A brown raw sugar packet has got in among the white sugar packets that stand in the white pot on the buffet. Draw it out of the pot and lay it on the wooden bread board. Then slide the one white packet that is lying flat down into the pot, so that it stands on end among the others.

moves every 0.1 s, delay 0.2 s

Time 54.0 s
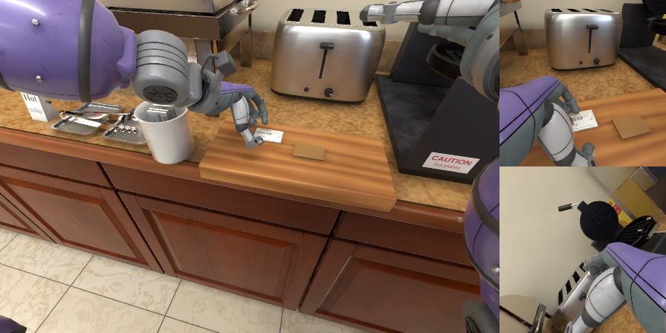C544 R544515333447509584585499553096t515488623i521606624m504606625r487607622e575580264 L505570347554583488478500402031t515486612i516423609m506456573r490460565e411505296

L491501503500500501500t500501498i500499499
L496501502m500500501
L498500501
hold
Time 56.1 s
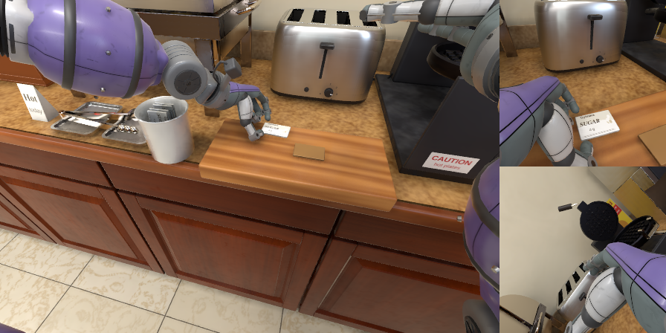C544 R544515333447509584585499553096t515488623i521606624m504606625r487607622e575580264 L508578361552584484470500405031t516485607i516422608m506456574r490460566e421509303

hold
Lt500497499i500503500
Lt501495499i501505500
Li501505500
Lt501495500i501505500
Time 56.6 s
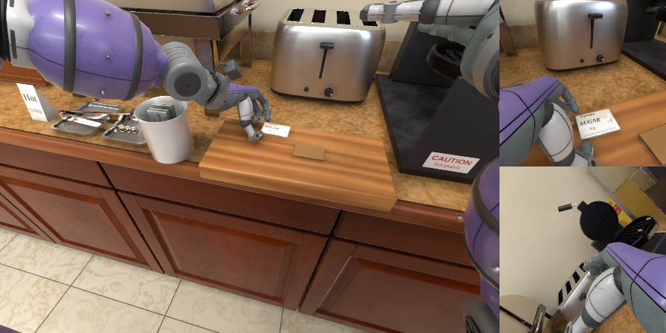C544 R544515333447509584585499553096t515488623i521606624m504606625r487607622e575580264 L508578361552584484470500405030t516484607i516422608m506456574r490460566e420510304

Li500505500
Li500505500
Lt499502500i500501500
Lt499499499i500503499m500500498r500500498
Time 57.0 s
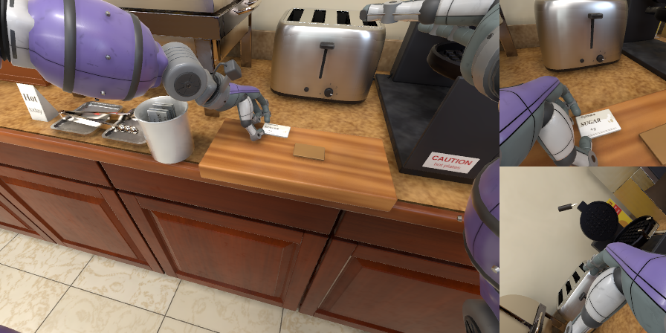C544 R544515333447509584585499553096t515488623i521606624m504606625r487607622e575580264 L508578361552584484470500405022t517479607i517428608m506456574r490460566e420510304

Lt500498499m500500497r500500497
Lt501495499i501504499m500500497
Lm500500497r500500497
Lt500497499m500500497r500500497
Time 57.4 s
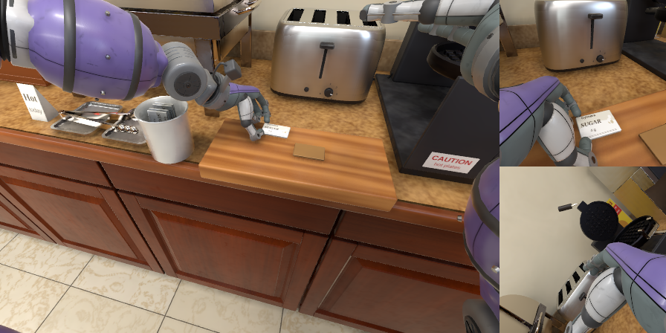C544 R544515333447509584585499553096t515488623i521606624m504606625r487607622e575580264 L508578361552584484470500405022t517480607i517429608m506456572r490460564e420510304

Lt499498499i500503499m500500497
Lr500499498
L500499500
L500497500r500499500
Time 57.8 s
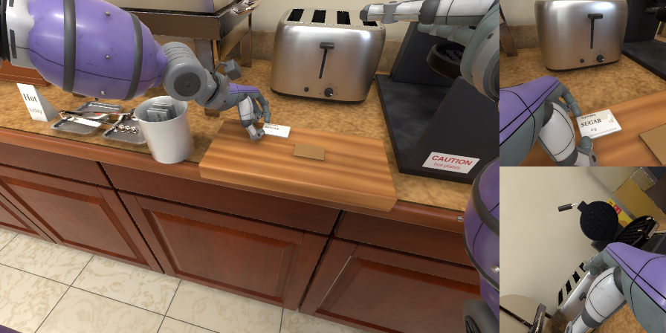C544 R544515333447509584585499553096t515488623i521606624m504606625r487607622e575580264 L508578361552584484470500405022t517479607i517429608m506456568r490460561e420510304

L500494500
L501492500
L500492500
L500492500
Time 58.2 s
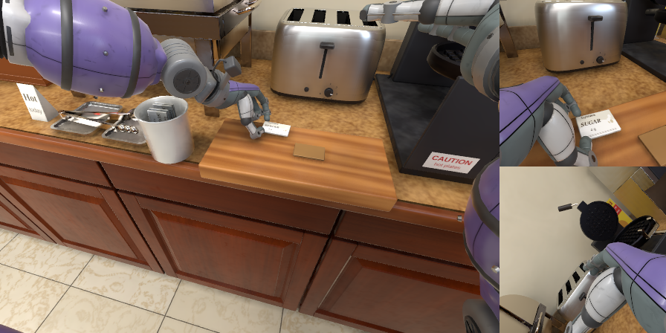C544 R544515333447509584585499553096t515488623i521606624m504606625r487607622e575580264 L508576361552584484470500404021t517479607i517429608m506456568r490459560e420509303

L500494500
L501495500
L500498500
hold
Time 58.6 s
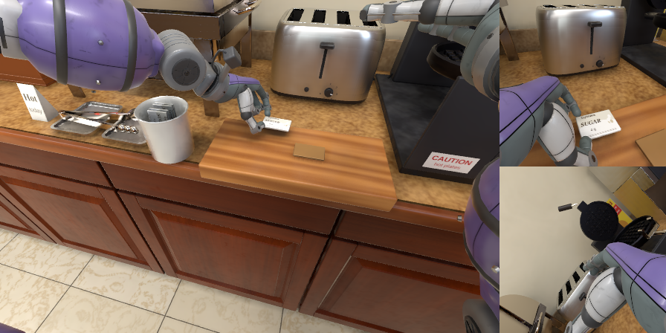C544 R544515333447509584585499553096t515488623i521606624m504606625r487607622e575580264 L508573361552584484470500405021t517479607i517429608m506456568r490459560e419508303

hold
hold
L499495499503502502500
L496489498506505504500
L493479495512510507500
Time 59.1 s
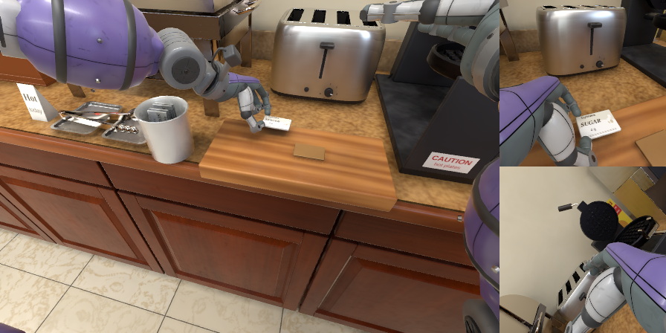C544 R544515333447509584585499553096t515488623i521606624m504606625r487607622e575580264 L508573361552584484470500405021t517479607i517429608m506456568r490459560e419508302

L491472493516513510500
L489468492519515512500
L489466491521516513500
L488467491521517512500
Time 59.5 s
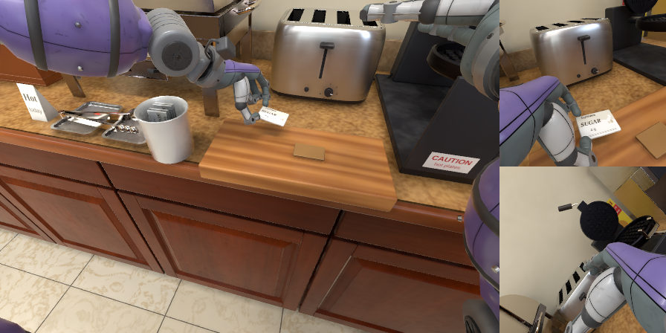C544 R544515333447509584585499553096t515488623i521606624m504606625r487607622e575580264 L505566360542590492458511410021t517479607i517429608m506456568r490459560e416504299

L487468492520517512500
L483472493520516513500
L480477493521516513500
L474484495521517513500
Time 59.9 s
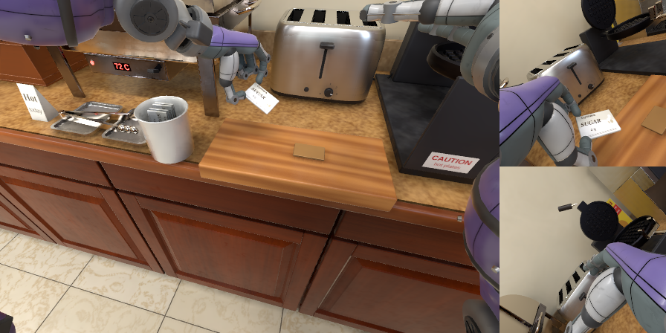C544 R544515333447509584585499553096t515488623i521606624m504606625r487607622e575580264 L499552357525596512435526428021t517479607i517429608m506456568r490459560e410499293

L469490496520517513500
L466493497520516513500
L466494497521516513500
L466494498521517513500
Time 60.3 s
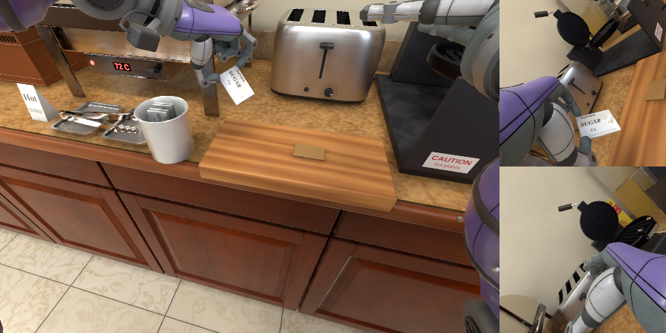C544 R544515333447509584585499553096t515488623i521606624m504606625r487607622e575580264 L488544356513592537416530455021t517479607i517429608m506456568r490459560e400500286

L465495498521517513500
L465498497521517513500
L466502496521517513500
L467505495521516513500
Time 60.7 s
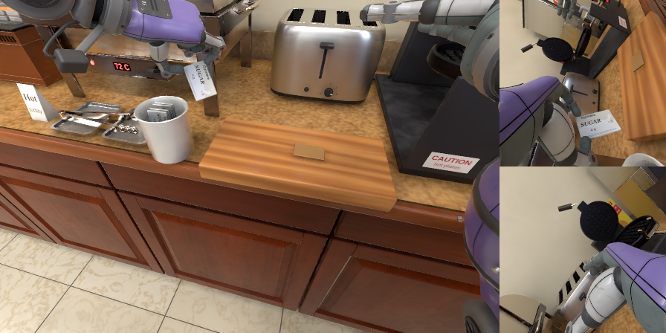C544 R544515333447509584585499553096t515488623i521606624m504606625r487607622e575580264 L474541355509579560404522484021t517479607i517429608m506456568r490459560e389509277

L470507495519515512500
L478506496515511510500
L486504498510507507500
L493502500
